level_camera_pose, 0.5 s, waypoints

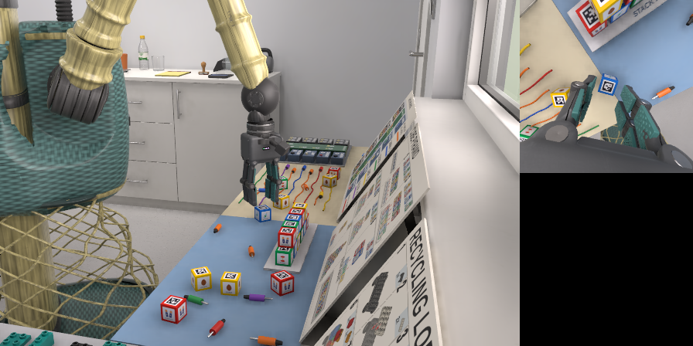R 2 407 1149, 1 100 0, -90 0 -44, 44. Base. Camera 1168, 0 29 96, 100 0 0
R501602537501600500410500456044 B500500500

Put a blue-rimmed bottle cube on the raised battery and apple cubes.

R500609538501600499410500456044
